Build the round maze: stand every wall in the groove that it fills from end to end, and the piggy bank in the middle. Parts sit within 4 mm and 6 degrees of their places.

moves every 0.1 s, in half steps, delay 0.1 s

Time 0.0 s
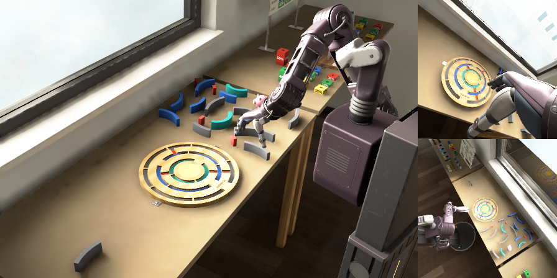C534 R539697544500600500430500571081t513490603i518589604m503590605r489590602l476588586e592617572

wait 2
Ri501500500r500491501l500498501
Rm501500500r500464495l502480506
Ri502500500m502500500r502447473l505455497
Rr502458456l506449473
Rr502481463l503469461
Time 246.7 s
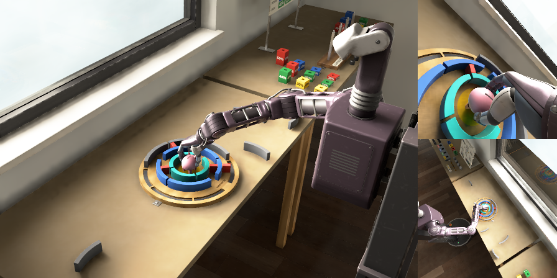C534 R493747579501600501417501556044t513510604i520568605m505567605r492534553l484531549e576693589

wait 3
R499500498t500507499i500497499m500497499
R499502498t499500500i500499500m500499500
R501500497t500498500i500502500m500502500
Rt500496500i500504500m500504500
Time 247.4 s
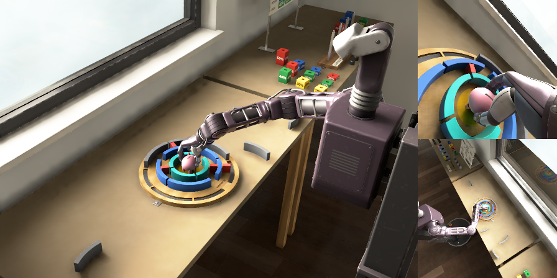C534 R493747580501600501417501556047t512509604i520569605m505567605r492534553l484531549e576693588

R501496497t500491500i500511500m500511500r500500501l500501500
R501490497i500509500m500510500l499501500
R501464497r500500502l499501501
R501440497i500501500l499501501
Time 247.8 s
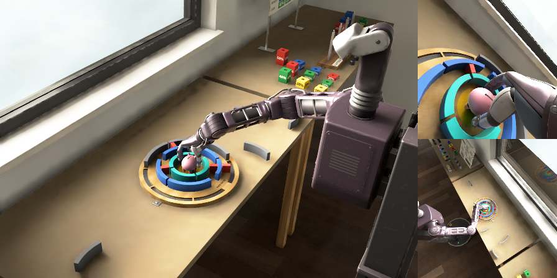C534 R493745580501600501417501556065t512501605i520578605m505578605r492534554l483531549e576692589

R501442497e495468513
R499460498
R499480498l500501500
Rt500501500
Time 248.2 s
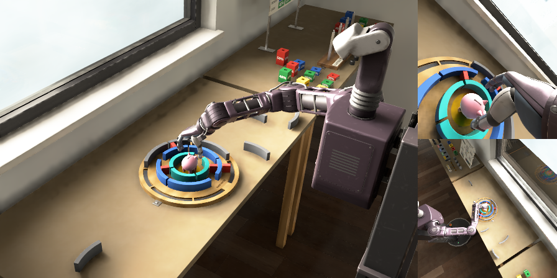C534 R493736580501600501417500556067t512499604i520579605m505579605r492534555l482532550e576688591

hold
hold
R515498508t500512500i500487500m500488500
R531498523t500512500
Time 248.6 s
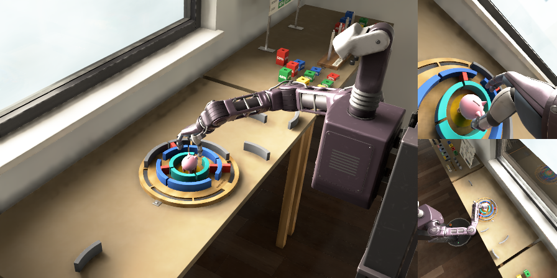C534 R494735580501600501417501556061t512503605i520576605m505576605r492534555l482533550e577687592

R553496541t500511500i500488500m500488500
R573496556t500510500m500490500
R584496564t500505500i500495500m500495500
R585496566i500495500m500496500
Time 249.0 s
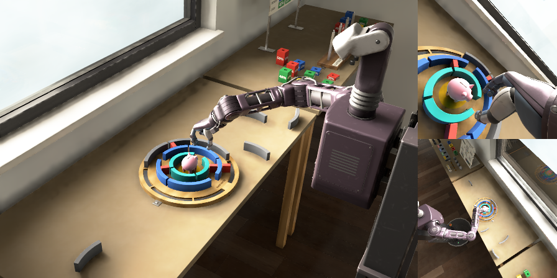C534 R508735592501600501417500556034t512516605i520563605m505562605r492534555l482533550e592686599

R582496565t500499500i500499500m500499500e590474530
R585498566t500505499i500498499m500497499e592470525
R585498566t500503500i500499500m500499500e590472517
R584500564t501505500i500497500m500498500e587474509
